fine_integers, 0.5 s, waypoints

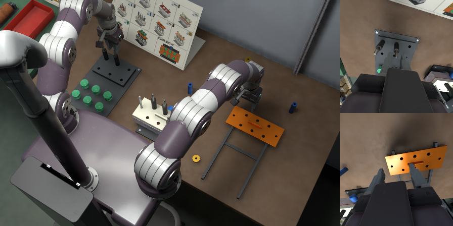R 565 -253 104, 0 0 -100, 1 -100 0, 70. L 509 327 141, 0 0 -100, 0 -100 0, 25. Base. Camera -250 -457 1573, 38 26 -89, 52 -85 -3
56522,-25293,10350,-31396,-175,76,6964,50939,32725,14140,31391,67,-64,2486,0,0,0

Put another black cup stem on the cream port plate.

56517,-25302,10343,-31387,-174,79,6964,50889,32745,10788,31408,77,-48,2486,-18,15,0
